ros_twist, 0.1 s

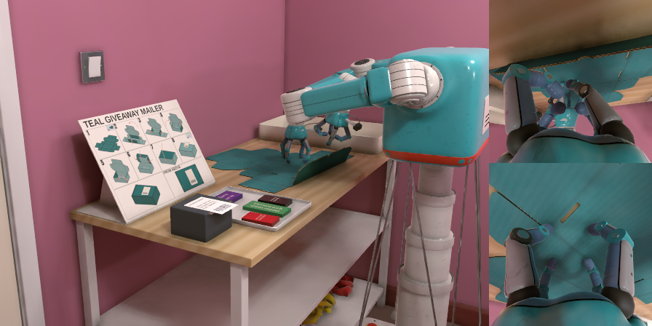R 528 -108 15, 0 1 -100, 11 99 1, 69, tips 0 -41 123, 42 0 123, 0 41 123, -42 0 123. L 370 -42 108, 32 -8 -94, -42 88 -21, 6, tips 0 0 123, 20 0 91, 0 -19 91, -20 0 91. Base. Camera -304 1642 535, 50 -82 -27, -86 -52 0

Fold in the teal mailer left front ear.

right_twist: {linear: {x: 0.000, y: 0.000, z: 0.000}, angular: {x: 0.00, y: 0.00, z: 0.00}}
right_gripper: {position: 0.069}
right_thumb: {thumb_x: 0.000, thumb_y: 0.000, thumb_z: 0.000}
right_index: {index_x: 0.000, index_y: 0.000, index_z: 0.000}
right_middle: {middle_x: 0.000, middle_y: 0.000, middle_z: 0.000}
right_ring: {ring_x: 0.000, ring_y: 0.000, ring_z: 0.000}
left_twist: {linear: {x: -0.023, y: 0.163, z: 0.027}, angular: {x: 0.07, y: 0.11, z: 0.05}}
left_gripper: {position: 0.006}
left_thumb: {thumb_x: 0.000, thumb_y: 0.000, thumb_z: 0.000}
left_index: {index_x: 0.000, index_y: 0.000, index_z: 0.000}
left_middle: {middle_x: 0.000, middle_y: 0.000, middle_z: 0.000}
left_ring: {ring_x: 0.000, ring_y: 0.000, ring_z: 0.000}
cmd_vel: {linear: {x: 0.000, y: 0.000}, angular: {z: 0.00}}
